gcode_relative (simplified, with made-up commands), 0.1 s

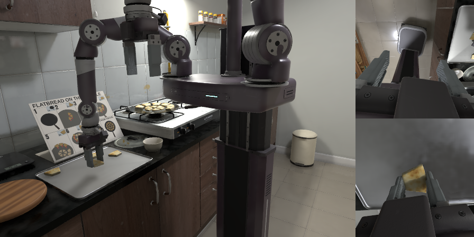R 364 -362 54, 0 0 -100, -95 -32 0, 42. L 351 6 425, 0 0 -100, 0 -100 0, 94. Base. Camera 709 532 464, -64 -72 -26, -74 67 -4

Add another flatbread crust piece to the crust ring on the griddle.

T1 G91 G1 X-15.3 Y-5.8 Z12.0 A0.0 B0.0 C-4.1 S38.4
